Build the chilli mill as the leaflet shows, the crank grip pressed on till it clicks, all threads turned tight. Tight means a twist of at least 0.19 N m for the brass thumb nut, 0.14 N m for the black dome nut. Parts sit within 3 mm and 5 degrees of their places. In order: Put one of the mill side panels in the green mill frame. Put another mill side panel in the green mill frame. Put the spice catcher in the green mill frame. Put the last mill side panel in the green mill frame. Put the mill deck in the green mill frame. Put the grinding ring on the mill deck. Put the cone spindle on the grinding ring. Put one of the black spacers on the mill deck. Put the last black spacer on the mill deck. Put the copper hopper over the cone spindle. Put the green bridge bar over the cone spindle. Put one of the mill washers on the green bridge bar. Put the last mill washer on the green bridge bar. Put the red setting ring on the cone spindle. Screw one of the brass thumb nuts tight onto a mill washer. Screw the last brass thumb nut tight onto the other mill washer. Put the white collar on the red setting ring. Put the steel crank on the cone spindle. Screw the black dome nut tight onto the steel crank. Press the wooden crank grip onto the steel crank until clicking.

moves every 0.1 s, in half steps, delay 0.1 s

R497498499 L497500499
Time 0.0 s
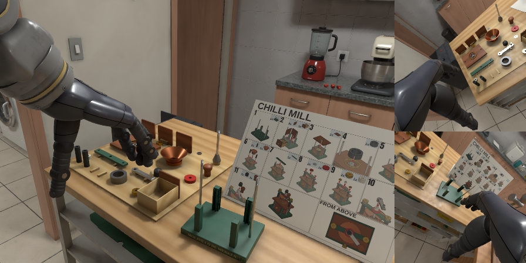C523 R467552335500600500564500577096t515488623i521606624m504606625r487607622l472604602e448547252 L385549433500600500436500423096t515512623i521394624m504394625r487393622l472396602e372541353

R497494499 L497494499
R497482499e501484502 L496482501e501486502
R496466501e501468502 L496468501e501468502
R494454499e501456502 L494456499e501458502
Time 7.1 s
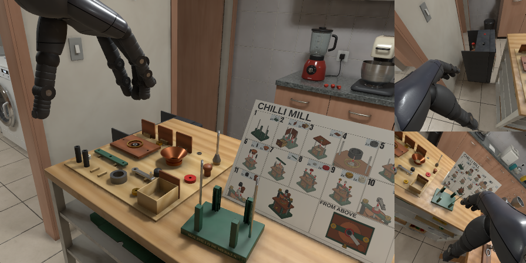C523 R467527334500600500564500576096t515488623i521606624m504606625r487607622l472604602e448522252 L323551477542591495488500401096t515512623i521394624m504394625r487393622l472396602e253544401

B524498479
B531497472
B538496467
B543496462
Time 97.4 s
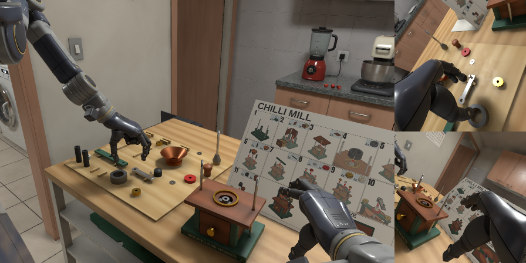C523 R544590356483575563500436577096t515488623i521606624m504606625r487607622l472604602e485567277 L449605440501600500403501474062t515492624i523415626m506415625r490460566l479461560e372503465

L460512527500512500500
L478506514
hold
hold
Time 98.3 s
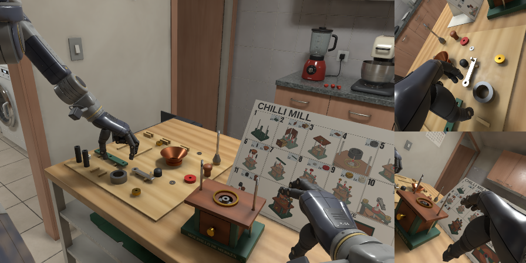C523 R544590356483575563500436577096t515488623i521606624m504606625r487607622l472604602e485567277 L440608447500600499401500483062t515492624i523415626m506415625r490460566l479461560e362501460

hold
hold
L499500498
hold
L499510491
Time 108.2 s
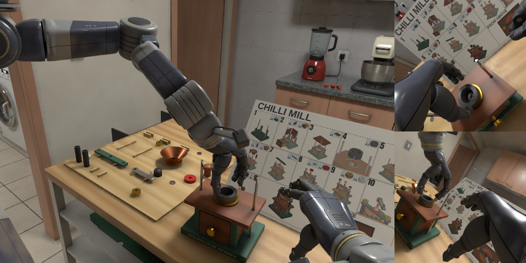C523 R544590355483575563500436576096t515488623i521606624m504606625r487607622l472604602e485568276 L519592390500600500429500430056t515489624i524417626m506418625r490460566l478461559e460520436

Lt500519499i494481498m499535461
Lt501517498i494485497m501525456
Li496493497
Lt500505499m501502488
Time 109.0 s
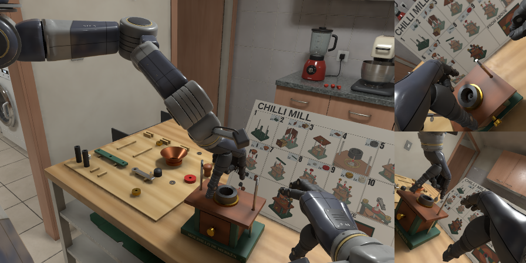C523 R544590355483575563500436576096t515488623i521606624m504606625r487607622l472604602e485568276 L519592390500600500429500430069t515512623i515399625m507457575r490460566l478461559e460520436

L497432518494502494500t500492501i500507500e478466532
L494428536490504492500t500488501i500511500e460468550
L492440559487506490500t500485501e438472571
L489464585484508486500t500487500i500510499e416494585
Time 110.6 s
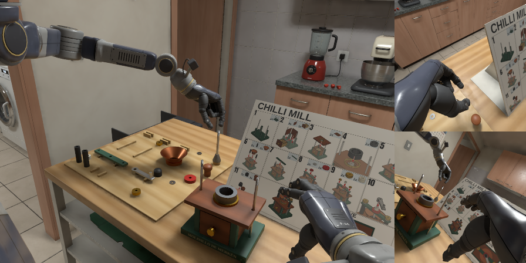C523 R544590356483575563500436577096t515488623i521606624m504606625r487607622l472604602e485567277 L514586464528586456416499445012t515473624i516435625m506457574r490460566l479461559e400528470

L492530571488508491500t500495499i500505499m500500499r500500499l500500499
L495546545491506494500t499502501i499497501m500500501r500500501l500500501
L496554521495504496500r500500501
L498552504
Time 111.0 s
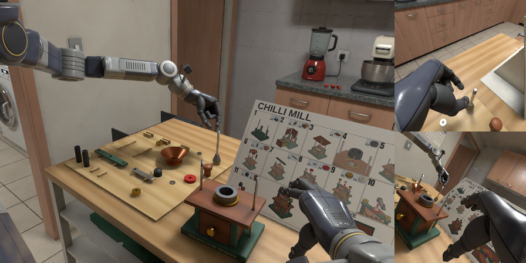C523 R544590356483575563500436577096t515488623i521606624m504606625r487607622l472604602e485567277 L513594478530579447414499449008t515470624i515437625m506457574r490460565l479461559e401544466

L499536498
L498514497
hold
hold
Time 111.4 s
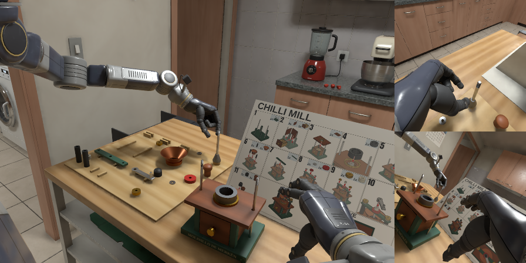C523 R544590356483575563500436577096t515488623i521606624m504606625r487607622l472604602e485567277 L513601478530579446413499450011t515472625i515435626m506457574r490460566l479461560e403550463

hold
L499498498
hold
L500496496
L500496496
hold
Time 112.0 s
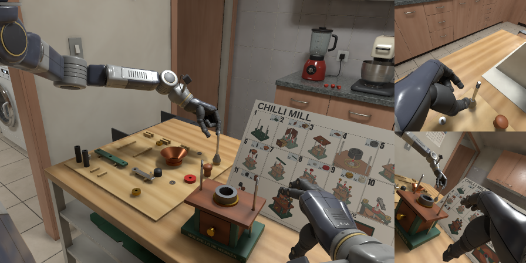C523 R544590356483575563500436577096t515488623i521606624m504606625r487607622l472604602e485567277 L513600478530579447413499450011t515472625i515435626m506457574r490460566l479461560e403549463

L499498498
hold
L500500496
L505514485
L510530475499500498500e514514492
L512534474e515516491
L511530477e515514491
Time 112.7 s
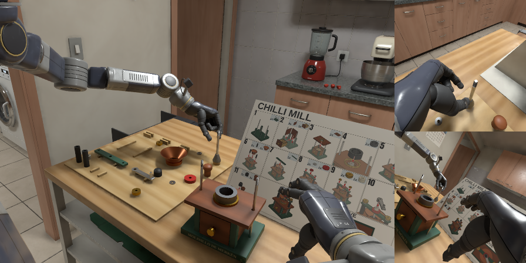C523 R544590356483575563500436577096t515488623i521606624m504606625r487607622l472604602e485567277 L515604475531579446413500450011t515472625i515435626m506457574r490460566l479461560e404551462

L509524480
L505518485
L501510490
L500502496
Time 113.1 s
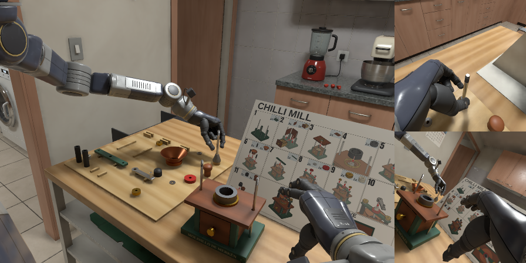C523 R544590356483575563500436577096t515488623i521606624m504606625r487607622l472604602e485567277 L517609472531579446413500450011t515472625i515435626m506457574r490460566l479461560e406554461

hold
Lt500495500i500504500
Lt500495499i500504499l500500499
Lt500496500i500504500l501500500
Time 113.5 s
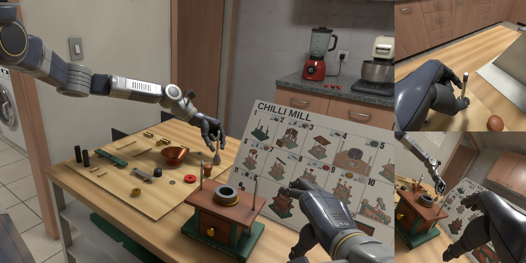C523 R544590356483575563500436577096t515488623i521606624m504606625r487607622l472604602e485567277 L517610471531579446413500450010t515471625i515436626m506457574r490460566l479461560e406554460

Lt500497499i500503499
Lt501493498i501507498m500500498r500500498l500500498
Lt500499500i500501500m500500501r500500499l499500500
Lt500496499i500504499m500500499r500500499l500500499
Lt500494498i501506498m500500497r500500497l501500497
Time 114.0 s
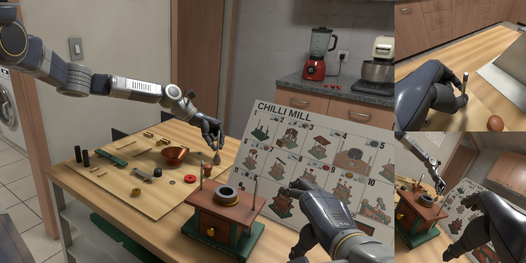C523 R544590356483575563500436577096t515488623i521606624m504606625r487607622l472604602e485567277 L517610471531579446413500450000t516464623i516443624m506457573r490460565l478461558e406554460

Lt500492498i501507498l501499497
Lt501494498m500500497r500500497
Lm500500497r500500497l501499498
Lt501494498i501506498m500500497l500499498
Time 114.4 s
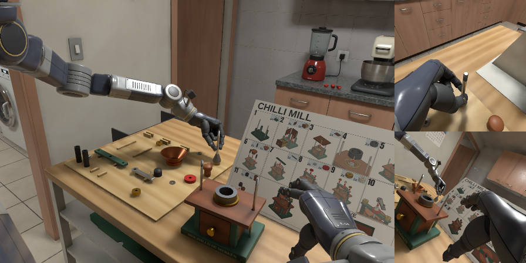C523 R544590356483575563500436577096t515488623i521606624m504606625r487607622l472604602e485567277 L517610471531579446413500450000t515463623i516444624m506456571r490460562l479460556e406554460

Lm500500497r500500497l500500498
L498494497m500500497r500499497l500500498
L498474497
L499454491m500500497r500499498l500499498
L498452471
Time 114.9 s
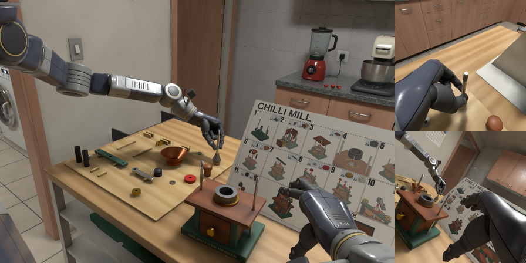C523 R544590356483575563500436577096t515488623i521606624m504606625r487607622l472604602e485567277 L517608471531578446414500450000t515463623i516444624m507456566r490459558l479460553e406553461

L496456448e483468518
L496462425m500499498r500499499l500499499e484460519
L497466408
L499468400500498500500
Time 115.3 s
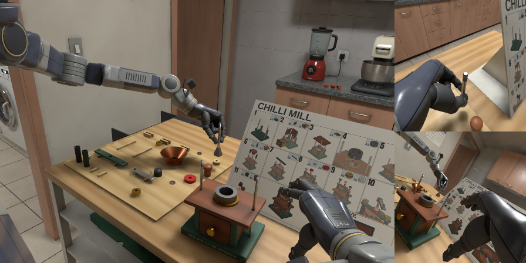C523 R544590356483575563500436577096t515488623i521606624m504606625r487607622l472604602e485567276 L517599461531579447414500450000t515463623i516444624m507456564r490459557l478459551e402546465

L498468401r499498499
L499466400
L498468398
L498468398
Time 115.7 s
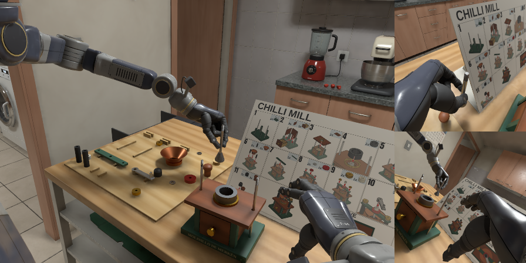C523 R544590356483575563500436577096t515488623i521606624m504606625r487607622l472604602e485567277 L517593442532579448414500449000t515463623i516444624m507455563r490457556l478458551e403534468

L498466401
L499466402500498500500e533536485
L499466402e542530484
L499468402e551524480
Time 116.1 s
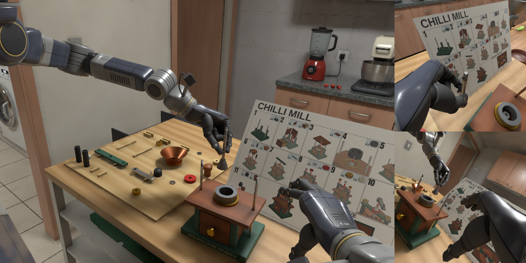C523 R544590356483575563500436577096t515488623i521606624m504606625r487607622l472604602e485567277 L517586419532579447414500449000t515463623i516444624m507455563r490457555l478458551e408540466

L498470405e556522477
L498474417e554518476
L497480434500498500500e547510481
L497496457e533510482
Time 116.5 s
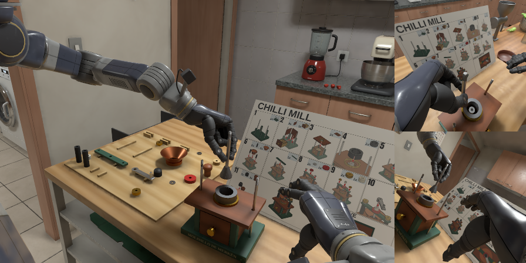C523 R544590356483575563500436577096t515488623i521606624m504606625r487607622l472604602e485567277 L518579396532579448415500448000t515463623i516444624m507455563r490457555l478458551e419545462

L497510476e516512488
L498510489e506508494
Le502502499
hold
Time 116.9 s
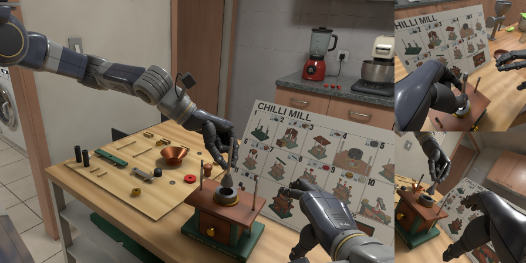C523 R544590355483575563500436577096t515488623i521606624m504606625r487607622l472604602e485567277 L518579390533579448415500447000t515463623i516444624m507455562r490457555l478458551e424547459

hold
hold
hold
L497500502
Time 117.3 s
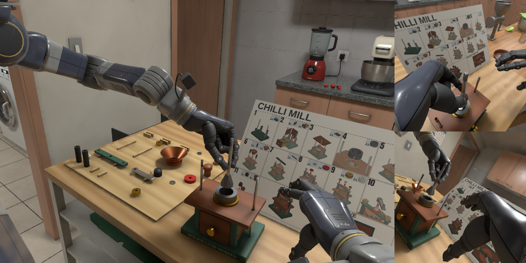C523 R544590356483575563500436577096t515488623i521606624m504606625r487607622l472604602e485567277 L518580390533579448415500447000t515463623i516444624m507455562r490457555l478458551e424547459

hold
hold
hold
L497500499
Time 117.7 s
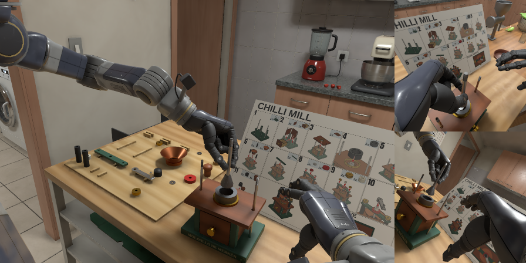C523 R544590356483575563500436577096t515488623i521606624m504606625r487607622l472604602e485567277 L518580390533579448415500447000t515463623i516444624m507455562r490457555l478458551e423548459

L497504499501500497500
L498508501
L496508500
L496508500
